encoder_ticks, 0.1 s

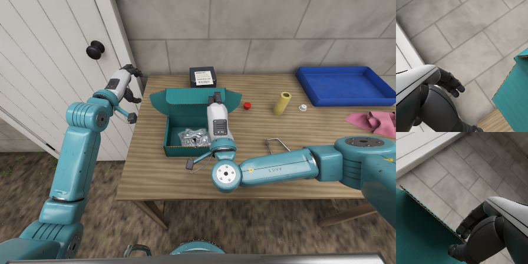R joints 61 25 -101 113 -49 -96 98, 508 -50 188, 90 1 -45, 45 0 90, 22, tips 14 28 124, 18 65 125, 4 64 125. L joints 22 13 -8 107 15 -41 9, 617 196 181, 65 -21 -73, -74 4 -67, 70, tips 15 -4 124, 21 -89 125, 4 -89 125. Torso joints 331. Base. Head -1 53. Camera 134 -1 558, 60 -1 -80, -2 -100 0
2748,2330,896,3339,1485,956,3165,22,14,28,124,18,65,125,4,64,125,2298,2193,1961,3268,2214,1580,2155,70,15,-4,124,21,-89,125,4,-89,125,331,0,0,2048,2036,2650

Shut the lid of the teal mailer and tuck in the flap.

2805,2462,910,3482,1589,1019,3151,33,15,20,124,20,71,125,4,73,125,2298,2192,1961,3269,2212,1578,2155,70,15,-4,124,21,-89,125,4,-89,125,331,0,0,2048,2038,2651
